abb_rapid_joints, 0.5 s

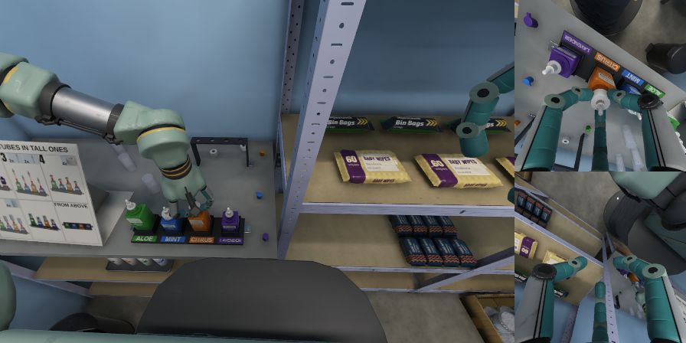R joints -29 130 89 124 -79 131 119, 228 -220 1314, 0 0 -100, -8 100 0, 45, tips 0 -31 147, 26 15 146, -26 15 146. L joints 114 38 -125 131 -109 74 -142, 371 175 982, 0 0 -100, -88 48 0, 23, tips 0 20 145, 17 -10 145, -17 -10 145. Torso joints 412. Base. Camera 102 2 1443, 65 2 -76, 4 -100 0
T_ROB_R: MoveAbsJ [-29.2,130.0,89.0,123.7,-78.9,130.8,118.8], vmax, fine, tool0;
T_ROB_R: g_MoveTo 44.9;
T_ROB_R: Set_thumb [0.0,-30.5,146.7];
T_ROB_R: Set_index [26.4,15.2,146.3];
T_ROB_R: Set_middle [-26.3,15.2,146.3];
T_ROB_L: MoveAbsJ [114.3,37.9,-125.2,131.4,-109.2,74.3,-142.1], vmax, fine, tool0;
T_ROB_L: g_MoveTo 23.4;
T_ROB_L: Set_thumb [0.0,19.7,145.0];
T_ROB_L: Set_index [16.9,-9.7,144.8];
T_ROB_L: Set_middle [-17.2,-10.0,145.0];
Set_torso [411.7];
Set_base [0.0,0.0,0.0];

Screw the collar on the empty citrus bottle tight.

T_ROB_R: g_MoveTo 45.1;
T_ROB_R: Set_index [26.0,15.6,146.8];
T_ROB_R: Set_middle [-25.9,15.6,146.8];
T_ROB_L: MoveAbsJ [115.1,37.6,-126.1,131.2,-108.1,73.3,-154.7], vmax, fine, tool0;
T_ROB_L: g_MoveTo 31.6;
T_ROB_L: Set_thumb [0.0,24.5,145.4];
T_ROB_L: Set_index [20.9,-12.1,145.2];
T_ROB_L: Set_middle [-21.4,-12.5,145.6];
